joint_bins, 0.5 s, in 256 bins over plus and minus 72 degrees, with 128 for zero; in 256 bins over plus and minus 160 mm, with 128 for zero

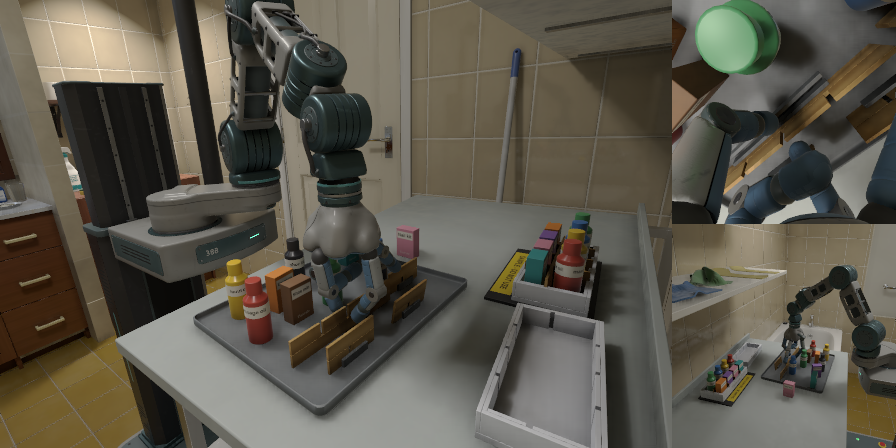R joints -46 68 26 109 0 45 -17, 524 -22 43, 0 0 -100, 100 -8 0, 21, tips 0 -20 158, 126 0 136, 0 20 157, 24 0 99. Torso joints 590. Base. Camera 808 -384 315, -60 74 -30, 79 61 -6

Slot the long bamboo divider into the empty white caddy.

128 128 128 128 128 128 128 1 128 137 128 128 128 128 128 120 128 128 128 128 128 128 128 128
